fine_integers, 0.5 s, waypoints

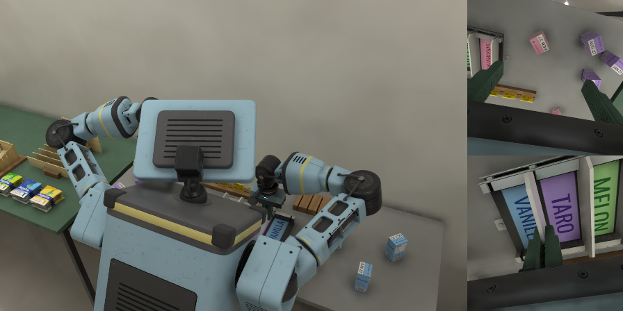R 428 -81 81, 0 0 -100, -1 100 0, 3. L 326 261 273, 0 0 -100, -1 100 0, 110. Base. Camera -495 -457 1104, 70 38 -61, 44 -90 -5
42807,-8138,8124,-157,31406,43,319,32594,26068,27264,-135,31382,18,11000,0,0,0

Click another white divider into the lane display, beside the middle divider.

42738,-8063,7154,-139,30644,-18,8,32599,26093,27247,-137,31385,18,11000,0,-5,1
